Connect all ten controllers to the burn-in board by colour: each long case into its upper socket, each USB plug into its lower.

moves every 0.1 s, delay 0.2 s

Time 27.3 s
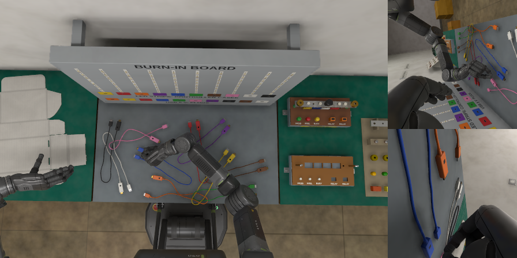C582 R454810262429559538456504410000t515539622i518550623m506544564r490541557l478541552e550772214 L385754247534559573409500542096t515512623i521394624m504394625r487393622l472396602e363732152

Rt500503501i500498501
Rt500505500i500497500
Rt500496500i499505500
R501499500t500490500i499512500
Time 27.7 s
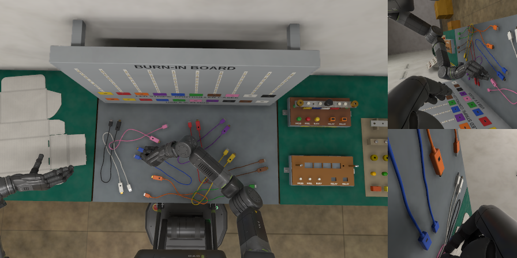C582 R455808263432559544451508413000t515539625i516553626m506544574r490540566l478539559e554773213 L385754247534559573409500542096t515512623i521394624m504394625r487393622l472396602e363732152

Rt500485500i498519501
Rt500489500i499511500
hold
Ri500500499
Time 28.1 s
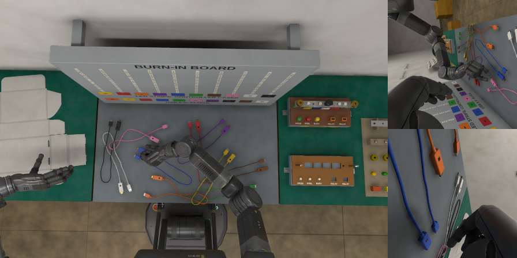C582 R455808263432559544451508413012t515528625i515567626m506544575r490540566l478539559e554773213 L385754247534559573409500542096t515512623i521394624m504394625r487393622l472396602e363732152

hold
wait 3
R501498500
R501495500
R501490500
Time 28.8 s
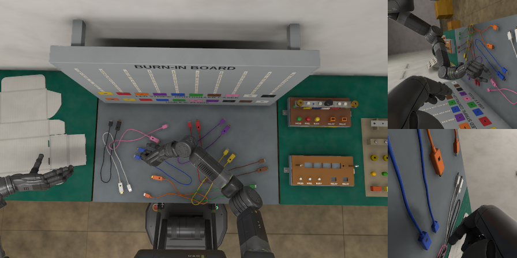C582 R455808263432559544451508413016t515525625i515568625m506544575r490540566l478539559e554773213 L385754247534559573409500542096t515512623i521394624m504394625r487393622l472396602e363732151

R501485500
R501484500
R501489500
hold
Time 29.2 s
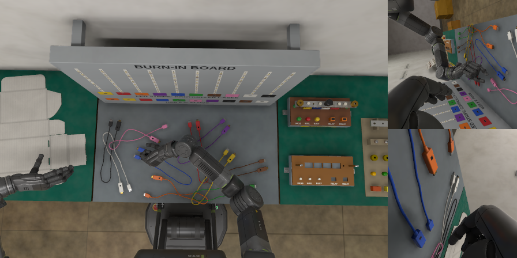C582 R455804263432559544451508413016t515525625i515568625m506544575r490540566l478539559e555772214 L385754247534559573409500542096t515512623i521394624m504394625r487393622l472396602e363732151

hold
R497506499499497501500
R494514497497494502500
R494521497495491503500
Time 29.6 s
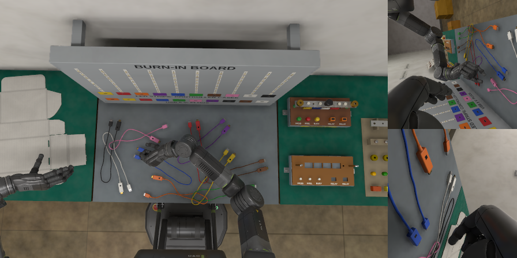C582 R455803263432559543452508413016t515525625i515568625m506544575r490540566l478539559e555772214 L386754247534559573409500542096t515512623i521394624m504394625r487393622l472396602e363732152

R497523499495491503500
R499521500496493502500
R500518499
R501510499
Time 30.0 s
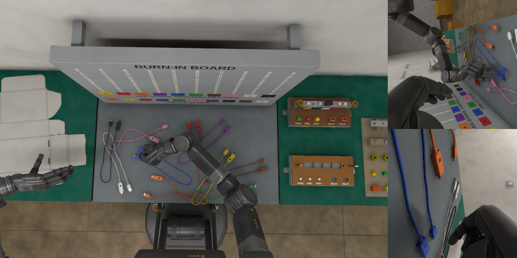C582 R452811262426559532461501408016t515525625i515568625m506544575r490540566l478539559e549771215 L385754247534559573409500542096t515512623i521394624m504394625r487393622l472396602e363732151

hold
hold
hold
R501500500
R501501500t500503500i500498500
